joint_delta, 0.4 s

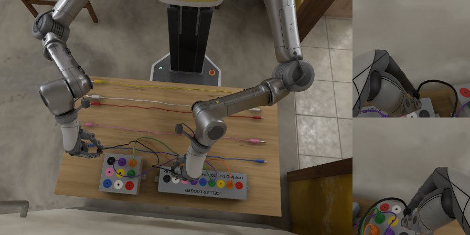R joints 33 50 -26 108 47 -65 62, 704 -263 220, 8 47 -88, 99 -15 1, 2, tips 16 38 135, 17 63 136, 7 49 68, -11 47 61. L joints 55 33 -60 95 29 -60 94, 745 6 185, 8 -50 -86, -99 -17 0, 0, tips 16 -38 135, 17 -60 137, 7 -48 68, -12 -47 60. Torso joints 831. Base. Camera 829 27 1045, -31 -4 -95, -10 99 -1

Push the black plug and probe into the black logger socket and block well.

R459453500429495600467498t502517495i503483494m500499500r500500501 L462436492389442605507499t502482494i503518493m500500500r500500500 B500500500
